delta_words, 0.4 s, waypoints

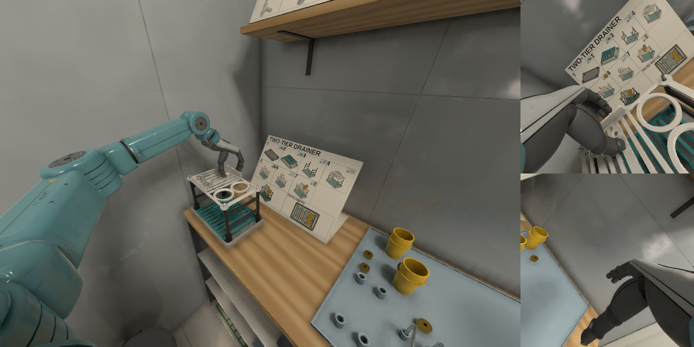R 540 276 43, 27 94 21, 51 -33 80, 96, tips 15 -12 123, 24 105 124, 6 106 125. L -111 317 587, -1 100 -1, -72 -1 -70, 54, tips 15 -12 125, 23 -81 125, 6 -81 125. Base. Head 34 29. Camera 508, 0 49 87, 100 0 0

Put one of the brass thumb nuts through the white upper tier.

R right 0t500500500i499500500m500500500 L up 22 close 1t500500500i500500500m500500500 B500500500
